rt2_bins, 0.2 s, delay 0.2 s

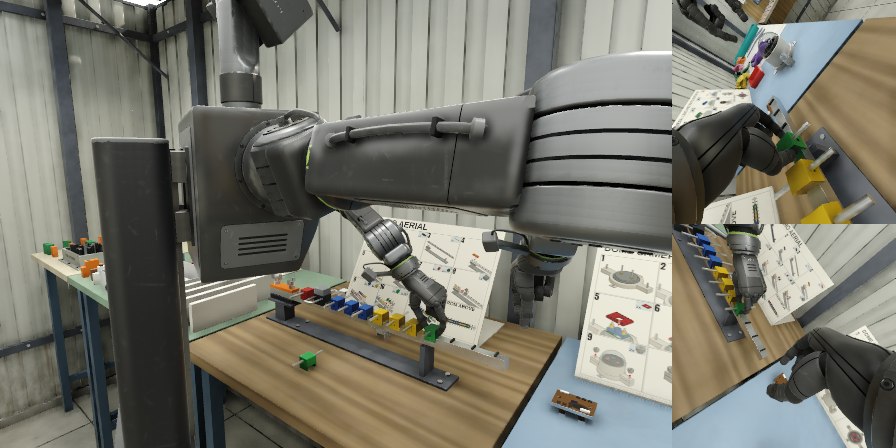R 414 -248 214, -1 0 -100, 64 77 0, 19, tips 12 17 105, 12 61 105, 5 36 62, -8 34 56, -18 33 50. L 409 -41 109, 19 6 -98, -39 92 -2, 5, tips 12 -31 102, 12 -61 104, 5 -38 52, -9 -36 47, -19 -35 43. Base. Camera -86 -640 454, 42 89 -17, 90 -43 -1

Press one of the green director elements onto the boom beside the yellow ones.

0 113 151 118 127 126 146 171 128 128 128 128 128 128 128 128 128 128 128 128 128 128 128 128 128 130 128 128 128 230 129 130 128 128 126 128 128 128 128 128 128 128 128 128 128 128 128 128
